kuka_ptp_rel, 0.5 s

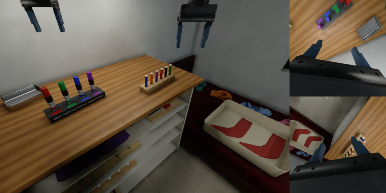R joints 124 46 -98 110 -61 98 -114, 656 -174 299, -3 0 -100, 3 100 0, 78. L joints 137 51 -119 94 118 -97 34, 752 373 334, 0 0 -100, 5 100 0, 89. Torso joints 443. Base. Camera 148 0 437, 80 -1 -59, -1 -100 0

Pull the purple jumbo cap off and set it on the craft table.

R: PTP_REL {A1 -4.78, A2 -4.95, A3 -1.64, A4 -5.78, A5 20.81, A6 -6.74, A7 23.25}
R: GRIP(36.7)
L: PTP_REL {A1 -4.98, A2 0.09, A3 4.57, A4 3.11, A5 -2.13, A6 1.24, A7 -37.68}
L: GRIP(38.0)
